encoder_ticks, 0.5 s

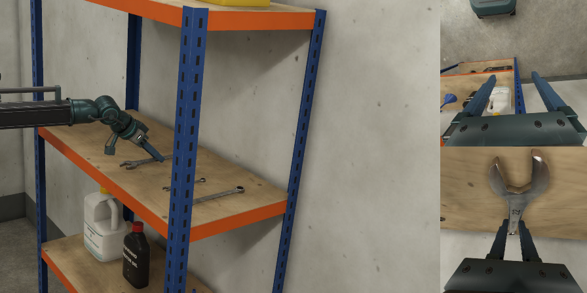R joints 10 173 211 10 -45 -14, 991 -312 1112, 72 -1 -69, 1 100 0, 23. L joints 0 100 100 0 -90 0, 649 171 1038, 0 0 -100, 0 100 0, 80. Torso joints 786. Camera 169 -1562 1702, 61 72 -34, 78 -62 9
2166,173,211,2163,1538,1887,23,2048,100,100,2047,1024,2050,80,786

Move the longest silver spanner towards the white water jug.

2168,160,198,2198,1629,1856,0,2048,100,100,2047,1025,2049,80,785
